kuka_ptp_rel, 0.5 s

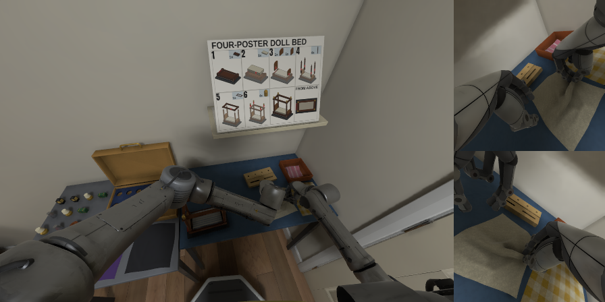R joints -4 31 -11 104 30 -56 5, 516 -375 20, -2 6 -100, 98 20 -1, 0, tips 18 48 132, 26 60 135, 6 56 133, -11 47 60. L joints 63 -3 -101 79 22 -72 110, 504 -237 68, -2 -5 -100, -99 16 1, 32, tips 15 -26 134, 26 -75 135, 6 -75 135, -11 -43 72. Torso joints 863. Base. Head -4 45. Camera 136 -9 784, 70 -5 -71, -7 -100 0

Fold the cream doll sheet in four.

L: PTP_REL {A1 -1.24, A2 -2.33, A3 -2.68, A4 -5.54, A5 -0.48, A6 4.65, A7 -0.44}
L: GRIP(32.6)
